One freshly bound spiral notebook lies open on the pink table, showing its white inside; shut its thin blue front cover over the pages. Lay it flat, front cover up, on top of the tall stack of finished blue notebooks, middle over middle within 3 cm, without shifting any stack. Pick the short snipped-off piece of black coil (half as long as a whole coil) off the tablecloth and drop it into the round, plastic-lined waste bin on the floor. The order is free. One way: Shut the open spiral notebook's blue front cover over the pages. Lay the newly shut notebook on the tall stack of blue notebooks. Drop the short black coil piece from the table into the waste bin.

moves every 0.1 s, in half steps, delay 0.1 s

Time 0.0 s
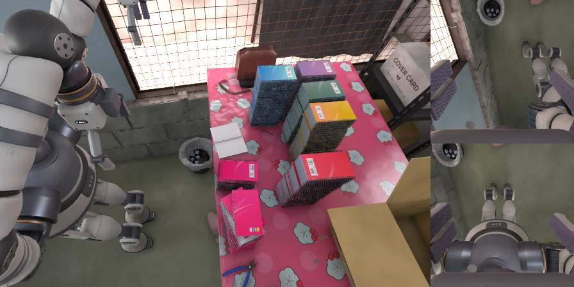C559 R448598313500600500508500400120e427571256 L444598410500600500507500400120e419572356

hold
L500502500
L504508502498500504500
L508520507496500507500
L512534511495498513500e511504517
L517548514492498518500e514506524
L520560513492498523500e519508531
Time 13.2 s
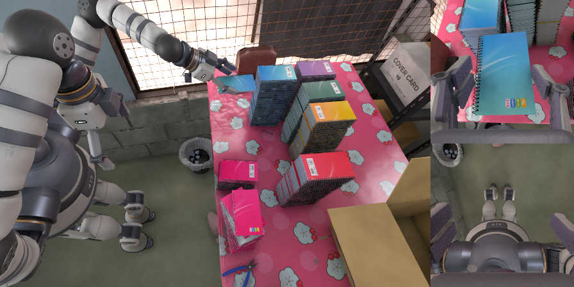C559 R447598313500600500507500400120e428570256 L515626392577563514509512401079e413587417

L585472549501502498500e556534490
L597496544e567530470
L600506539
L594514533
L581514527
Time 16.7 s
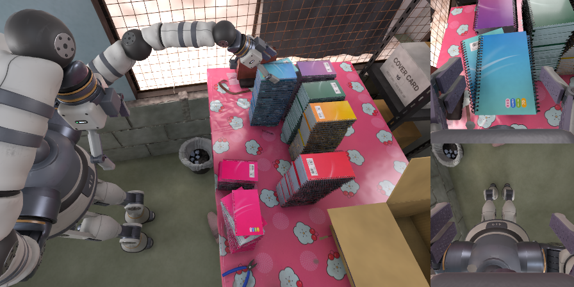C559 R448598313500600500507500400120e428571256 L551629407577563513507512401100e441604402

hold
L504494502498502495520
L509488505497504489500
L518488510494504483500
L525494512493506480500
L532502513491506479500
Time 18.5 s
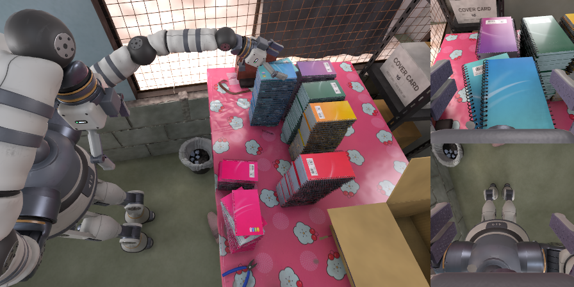C559 R448598313500600500507500400120e428571256 L560629411590544503502503400120e442612406

L500510500500500500500
L500510500500500500490
L499506497
L497502496500500500485
L496498495
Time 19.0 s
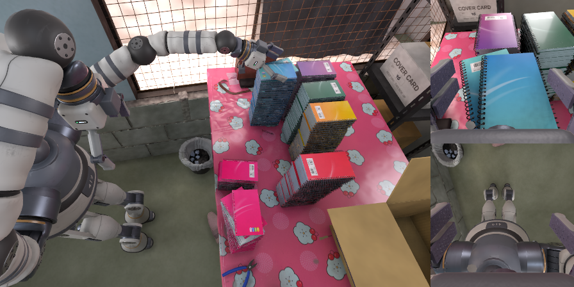C559 R448598313500600500507500400120e428571256 L560631410590544503502502400107e441612407

L495498497502500501494
L496498495
L496498495500500500496
L496498495
L497498496500500500495
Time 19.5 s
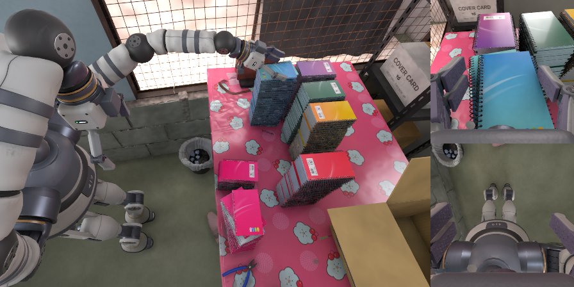C559 R448598313500600500507500400120e428571256 L559631410590544504503503400094e440611408

L498498495
L498498495502500501494
L498498495
L498500495
L498500495
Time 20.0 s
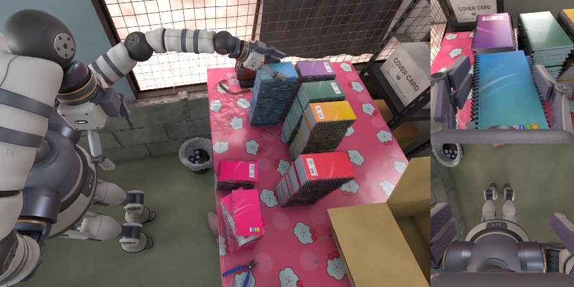C559 R448598313500600500507500400120e428571256 L559630408590544504503504400082e440610408

L497498496
hold
hold
hold
L500500500500500500512
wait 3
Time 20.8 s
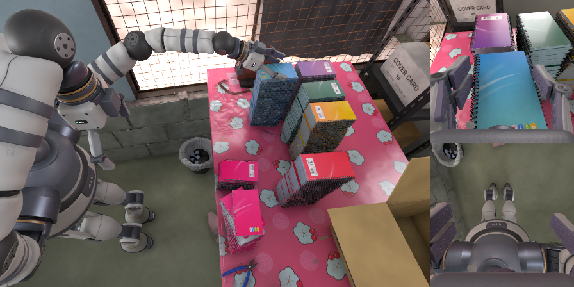C559 R448598313500600500507500400120e428571256 L558630408590544504503504400082e439609408

hold
hold
L498498499
L492482498502500501500
L484466491505498503460
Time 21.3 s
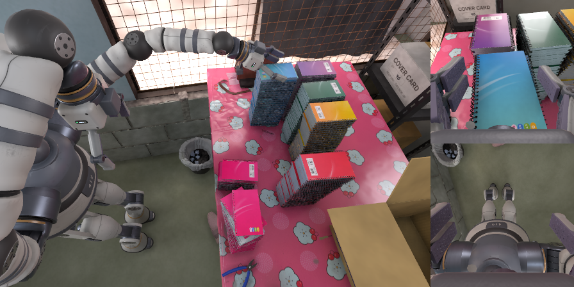C559 R448598313500600500507500400120e428571256 L558629408590544504503504400094e439609408

L474462465509498505460e482466499
L468468439510498508460e482456490
L468482416511496509500e488452475
L471496404513496509500
L477520401515496510460
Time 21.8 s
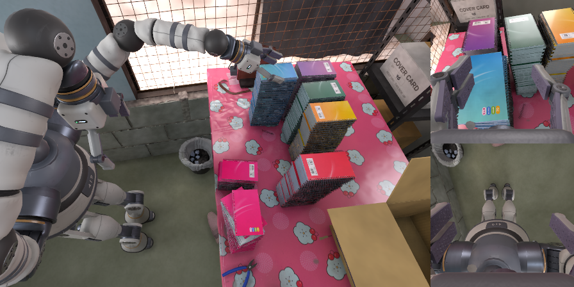C559 R447598313500600500508500400120e428570256 L551622394587548510505512401068e435599406

L485538412517494514460
L501564436519494515460
L516584468521494516460
L526598498519494515461
L532598513518494512500e546560462
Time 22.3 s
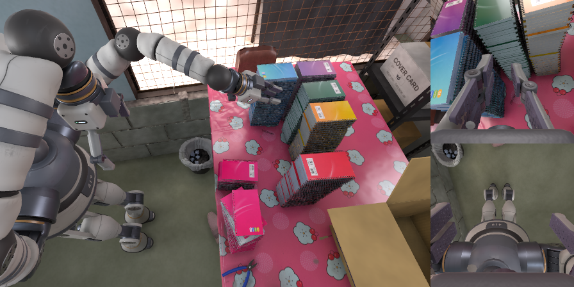C559 R447598313500600500507500400120e428570256 L550634378581554522507527404025e441596392

L532592520518494512500
L529584518517496511500
L522564514512496507500
L517546511509498505500
L510524508
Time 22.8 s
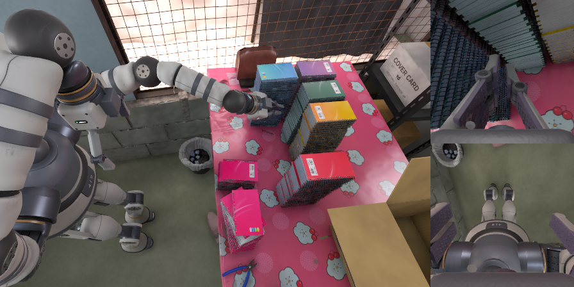C559 R448598313500600500507500400120e428570256 L557656382574559534508542410006e451612381

L503508504502500501500
hold
hold
R500502500 L500502500
R504512500499500502500e509514500 L502518501499500502500e503504495
R506528501e522534501 L502538501e508508490
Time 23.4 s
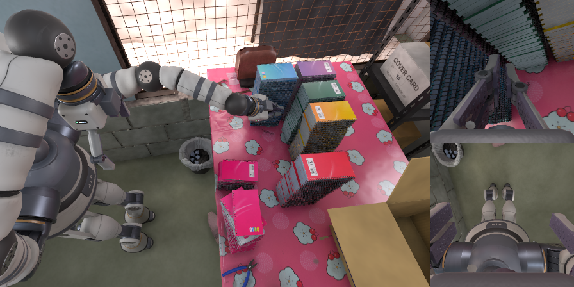C559 R448598313500600500507500400120e428570256 L558660383573559535508544411006e452615380

R507544499501500503500e537556500 L501554498501500503500e509514487
R506554501501500503500e542568498 L500554500e509514484
R513568501501500507500e546572500 L500550500e506518481
R521576503499500511500e541570500 L499546502e503520481
R522570501499500511500e533562502 L500538500e502520483
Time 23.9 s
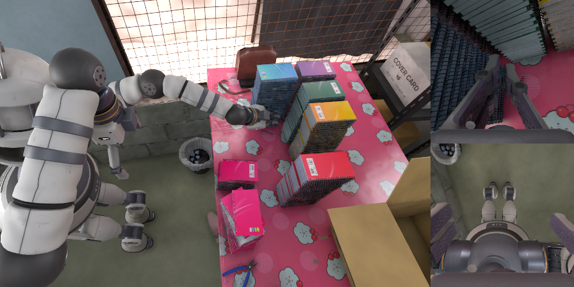C559 R451613314495600500507500400120e437584256 L559674383572560535507544411006e454619376

R518562501500500509500e526558503 L500534500e502522485
R513554501501500507500e521556503 L500532500e500524484
R515560502501500507500e523558504 L500538500e500526479
R515558502499500506500e520556504 L500536500e501526478
R513558501499500506500e519554503 L500536500499500497500e500528475
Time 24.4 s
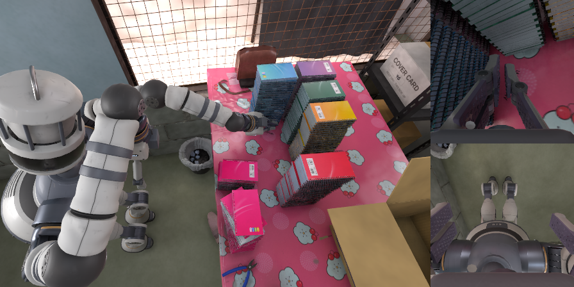C559 R455629314488599499507500400120e444600256 L559684383572560535507544411006e454625371

R511548501499500506500e516550504 L500532500e498526474
R507536499e511544506 L498522499e497524473
R504516500 Le497512476
L498498499
hold
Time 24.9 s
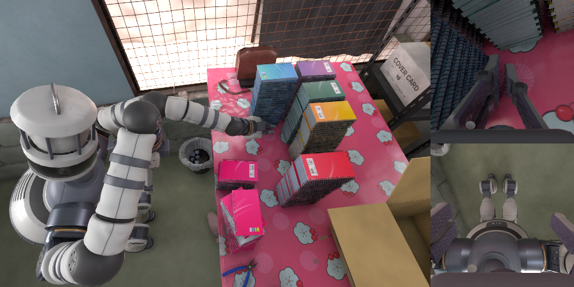C559 R457638314484599499507500400120e447612257 L558689383573559535508544410006e454631365

hold
hold
L517508502500498500500
L532514504
L538522505
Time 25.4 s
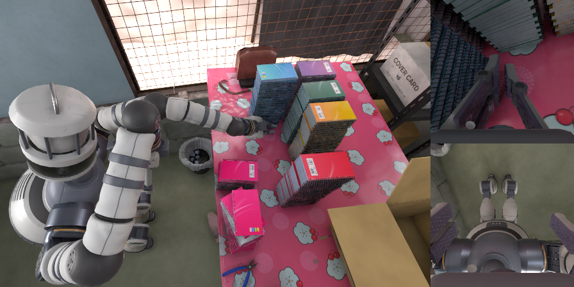C559 R457638314485599499507500400120e447611257 L559689383573559535508544410006e454632365

L533522502501500498500
L520524502
L506526501
L493518496
L483508493500500500500
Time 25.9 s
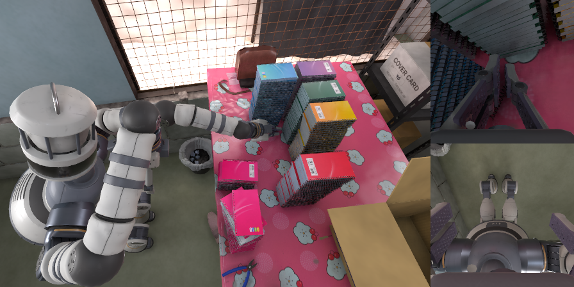C559 R457638314485599499507500400120e447611257 L566696384573559536509544411006e459643367

L474500493499498502500
L470502493498498504500
L465502492499498506500
L460502489499498506500
L455500487497498505500
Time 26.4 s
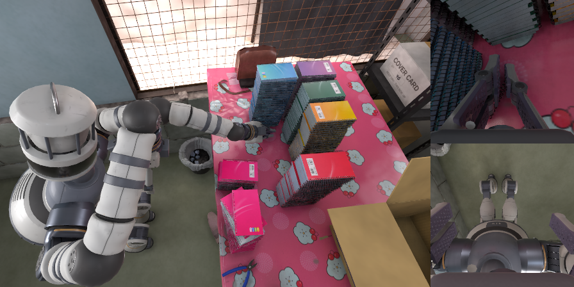C559 R457638314484599499507500400120e447611257 L558696382571561536509544410006e456636363

L454500488497498505500
L454502488497498505500
L454502488498496508500
L455502487498496508500
L457502488496496507500
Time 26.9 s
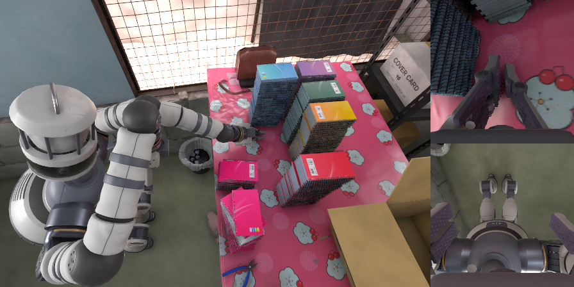C559 R457638314484599499507500400120e447611257 L547696378568564536509542410006e450626357

L460502489497498505500e481474494
L465502490497498505500e483476502
L473502492e488482505
L481502494498498504500e492488507
L486502497e495492509
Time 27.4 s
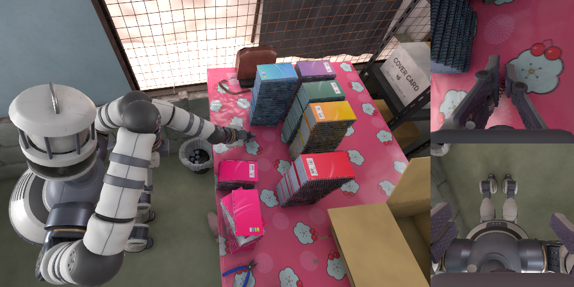C559 R457638314484599499507500400120e447611257 L538696376565567536509540409006e445620355

L492500498e498492520
L497488501500502504500e503488561
L505474503498504508500e505490587
L504474505494508515500e502496592
L497482505490514522500
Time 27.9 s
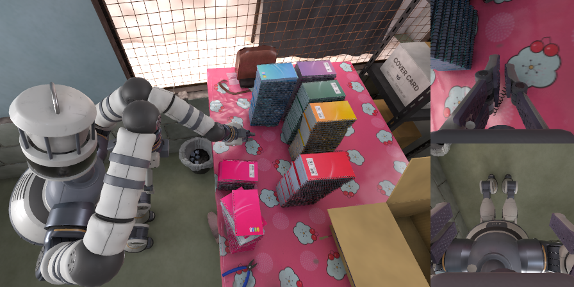C559 R457638314485599499507500400120e447611257 L537693376562570535506540408006e444617365

L491490504489518528500
L488494505488518530540
L489498503487518532540
L489498503487518532540
L489500503487520532540
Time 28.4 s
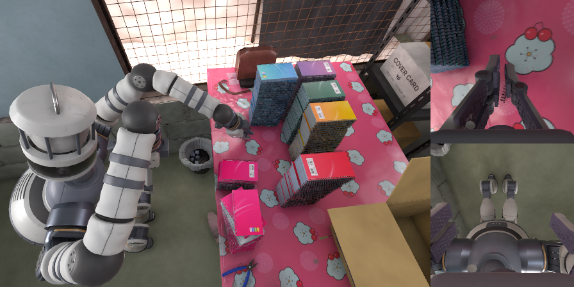C559 R457638314485599499507500400120e447611257 L534690377546587518483529406006e445620384

L488500505489520533540
L491502504490518531540
L492502502489516528500
L494502503490512522500
L496502503494510515500
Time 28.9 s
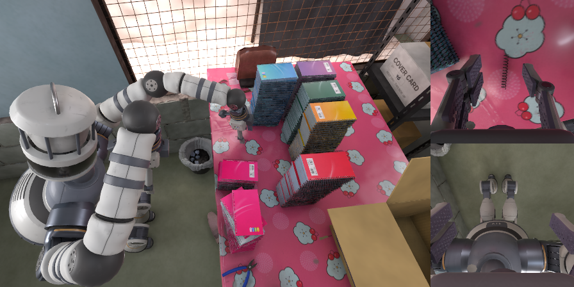C559 R457638314485599499507500400120e447611257 L531690378522597503463511408055e451631388

hold
L498500499
hold
hold
L502514501500500500469
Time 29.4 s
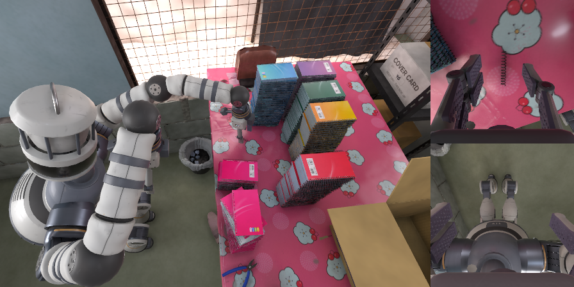C559 R457638314485599499507500400120e447611257 L531690378518598501459508409055e454634387

L502528501
L502534501499502502500
L500530500
L500518500
hold
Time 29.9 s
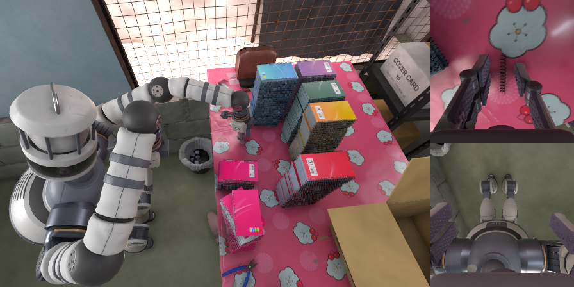C559 R457638314485599499507500400120e447611257 L531697378517599500458507409024e455636387

hold
L500502500500500500483
hold
hold
hold
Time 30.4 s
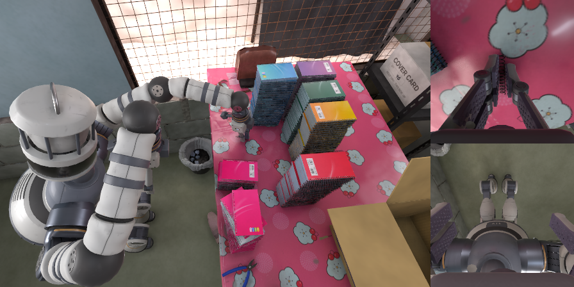C559 R457638314485599499507500400120e447611257 L531697378517599500458507409008e454637388

hold
L500500500500500500497
hold
hold
L500478500
L494456503
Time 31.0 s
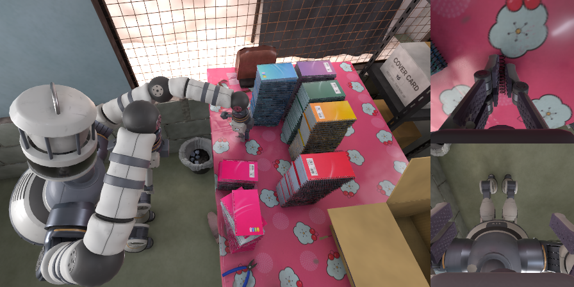C559 R457638314485599499507500400120e447611257 L531697378517599500458507409008e454636388

L473446520501500503500
L450454541500500504500
L429470562500500504500e443450574
L418492569499500506500e436462583
L414504573500500509500e434474582
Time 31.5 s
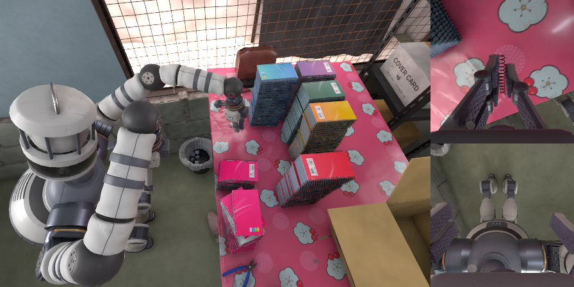C559 R457638314484599499507500400120e447611257 L524687383516599500458507409008e447627396

L414506573500500509500e435490581
L414506574500500509500e435510585
L413506575500500509500e433534593
L413506575501500510500e434552591
L414506573501500510500e434562582
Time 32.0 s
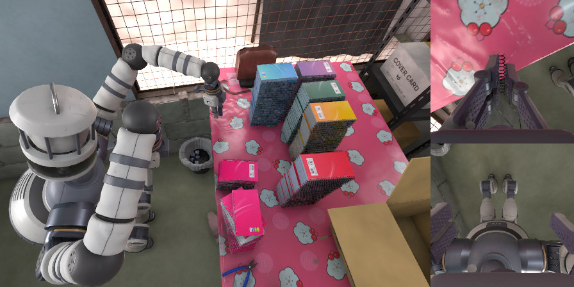C559 R457638314484599499507500400120e447611257 L502687402511599500458504409008e428627419

L416508574500500509500e435562569
L416510574500500509500e433564559
L416520573501500510500e438570550
L418534569501500510500e440576542
L429556562e445578534
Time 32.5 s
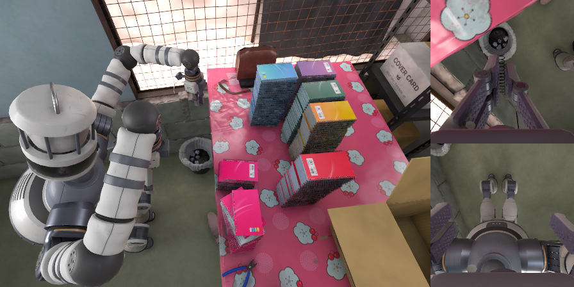C559 R457638314484599499507500400120e447611257 L479690423505600500457502410008e411643437

L442578550501500507500e452572524
L461596533e466558516
L478606520
L491608509
L496612503
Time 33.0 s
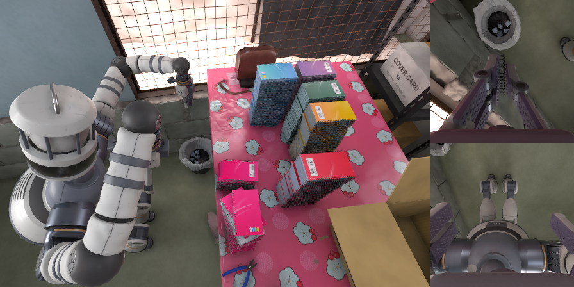C559 R457638314485599499507500400120e447611257 L466707434500600500458500409008e399660442

L500610500
L503610499
L503610499
L504610500
L507608499
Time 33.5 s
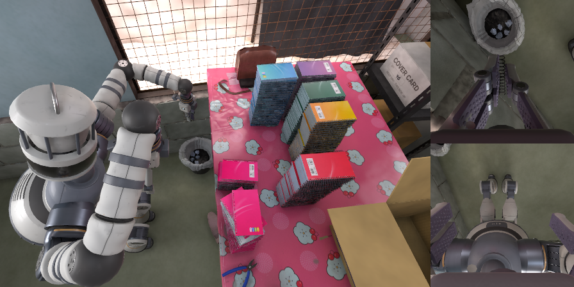C559 R457638314485599499507500400120e447611257 L466739434499600500457500409008e402663442

L507610499
L508610498
L510610499
L512610500
L513610501
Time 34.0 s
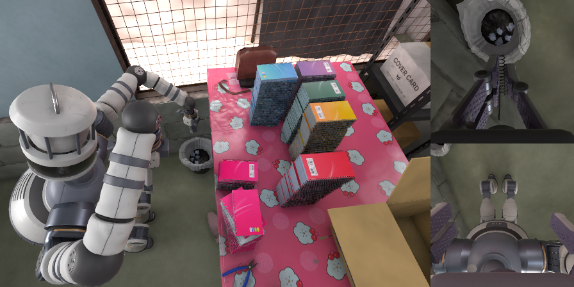C559 R457638314485599499507500400120e447611257 L468768434499600499457499410008e415669438

L513608501e552568464
L514606499e544578458
L514606499e537584450
L516598500e531588444
L512580500
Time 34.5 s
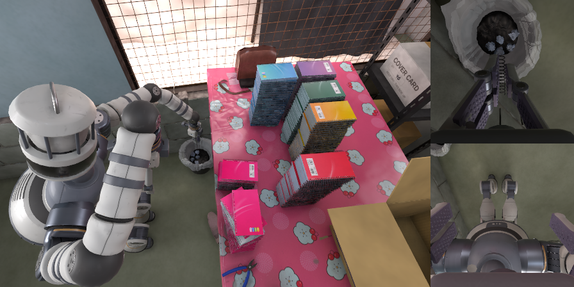C559 R457638314485599499507500400120e447611257 L470793434499600499457499409008e428687428

L509554500
L508528502
hold
hold
hold
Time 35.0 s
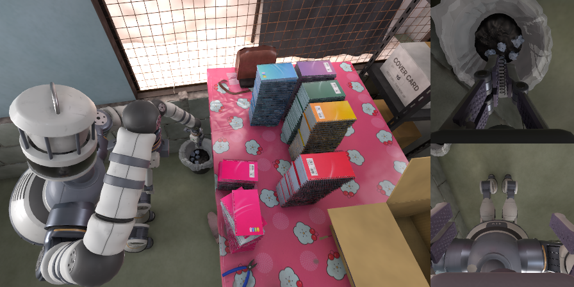C559 R457638314485599499507500400120e447611257 L472809434500600499458499409008e431700419

hold
hold
L500500500500500500532
hold
hold
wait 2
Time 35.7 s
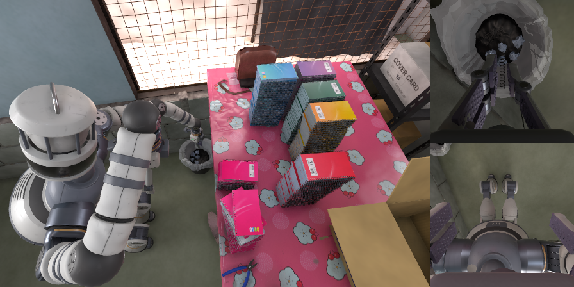C559 R457638314485599499507500400120e447611257 L472809434500600500458500409013e431699419

hold
L498492499
L494478499
L488456500
L482438499
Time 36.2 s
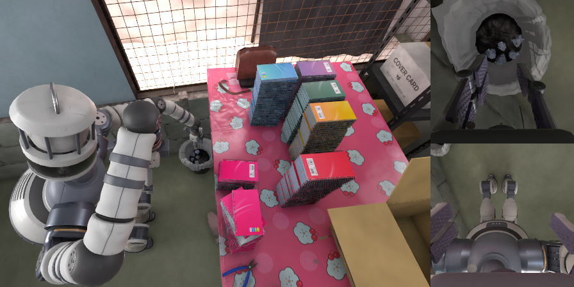C559 R457638314484599499507500400120e447611257 L472806434500600500457500409040e431697421

L479428497
L479428497e467434543
L483436498e467450534
L487452499e476468523
L491472500e484478512
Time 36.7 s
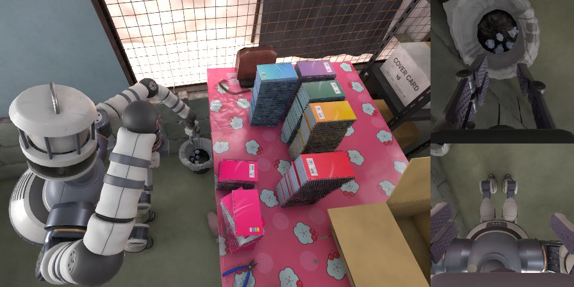C559 R457638314484599499507500400120e447611257 L467789433501600500458501409040e424680433

L496488500e493492505
hold
hold
hold
hold
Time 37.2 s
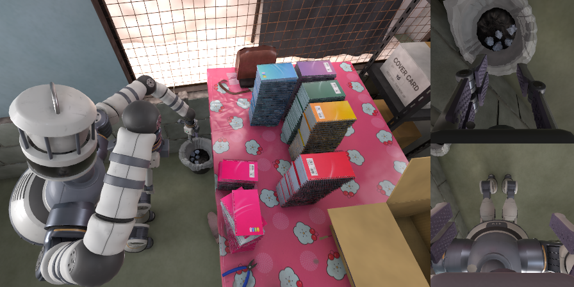C559 R457638314484599499507500400120e447611257 L466786433500600500458500409040e422677434

hold
hold
hold
hold
hold
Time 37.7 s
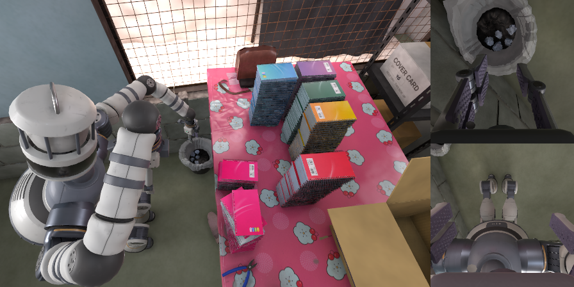C559 R457638314485599499507500400120e447611257 L466786433500600500457500409040e422677434

done
